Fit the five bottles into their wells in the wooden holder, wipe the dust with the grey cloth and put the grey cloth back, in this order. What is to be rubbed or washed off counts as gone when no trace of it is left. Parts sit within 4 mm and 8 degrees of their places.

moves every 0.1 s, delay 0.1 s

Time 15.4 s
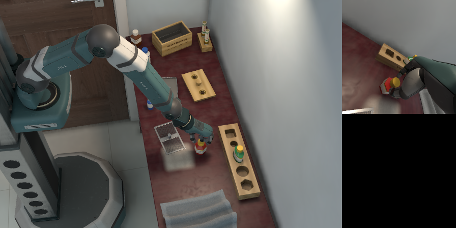C554 R529850472500600500599500484021t516522625i515572626m506544574e450725481

Rt500504500i500495500
Rt500505500i500494500
Rt500505500i500494500
R500499500t499500500i500498500
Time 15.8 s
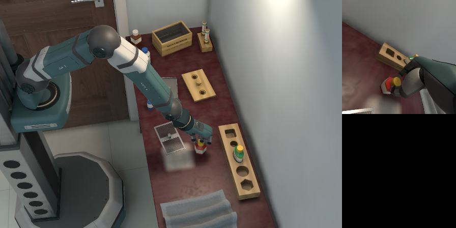C554 R529850472500600500599500484013t516527625i516566626m506544574e450725481

R501494498t500504498i501495498m500500499
R503488496t500509497i501491497m500500497
R509482490500501500500t501512497i501490497
R516478483500502500500m500500497
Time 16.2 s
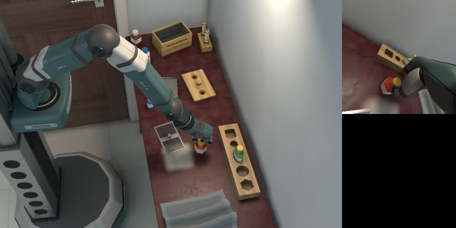C554 R529848471500600500599500484012t515527624i516564625m506544573e449724480

R524479474500503500500i501490497m500500497
R531483467499504500500m500500497
R537487461499504500500m500500497
R540489458499503500500
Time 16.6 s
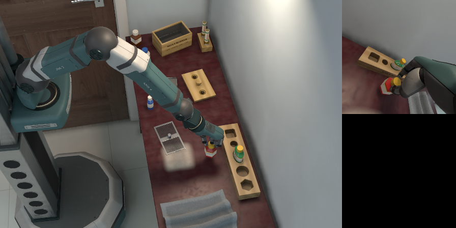C554 R540839461500600499598500480011t516528624i515564625m506544569e449725477

R538492457498503500500m500500497
R536495459499503500500
R533498463499503500500m500500497
R529501468499502499500
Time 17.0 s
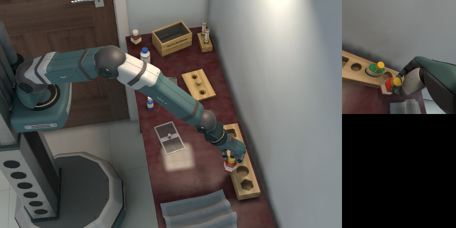C554 R557836443499600498597501475011t516528624i515564625m506544566e456738469

R524502474499502499500
R518502480m500501498
R512503487
R507502492
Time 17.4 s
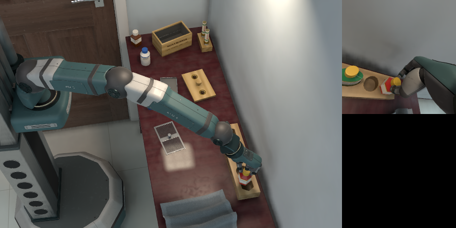C554 R568836431498600497596501472011t516528624i515564625m506544563e461755465

R503501496500501499500
hold
hold
hold
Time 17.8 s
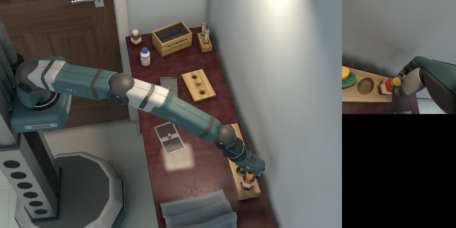C554 R570837429499600497596500471011t516528624i515564625m506545562e461760464

R501502502498497501500
R503506503497495502500
R502508502
R501507500499499500500
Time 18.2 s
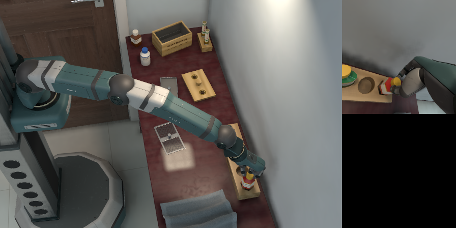C554 R570839430498600495597501475011t516528624i515564625m506545562e462762464

R500507500
R500510500
R500513499
R499515498
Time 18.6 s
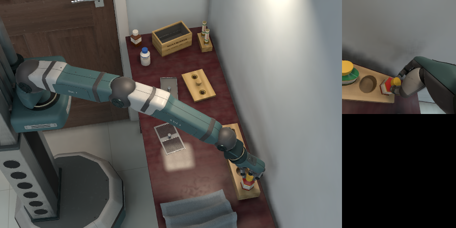C554 R570842430498600494597501476011t516528624i515564625m506545562e462765464

R499513498
R500509499
R500505500
hold
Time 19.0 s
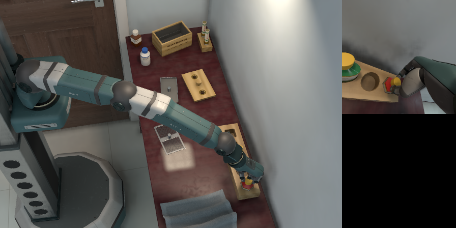C554 R570848429498600494597501476011t515528624i515564625m506545562e463769463

hold
Rt500508498i501493498
R500501500t500503499i500498499
R500500500t500499500i500501500
R500498500t500497500i500503500
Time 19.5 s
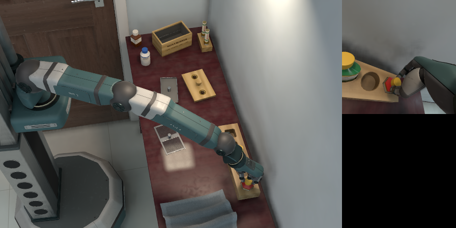C554 R570848429498600494597501476013t515527624i515564625m506545562e463769463

R499491502t500495500i500505500
R496484504t500492500i500509500m500499505
R489481511500499500500t500495500i500507500m500498507
R482482520500498501500m500499508
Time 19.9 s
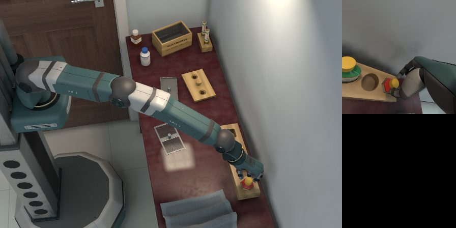C554 R569843430498600494597501476022t515521624i515572625m506544565e462764464

R471487531500497501500m500500506
R462493539500496500500m500500505
R458495544500495500500
R457497546500495501500
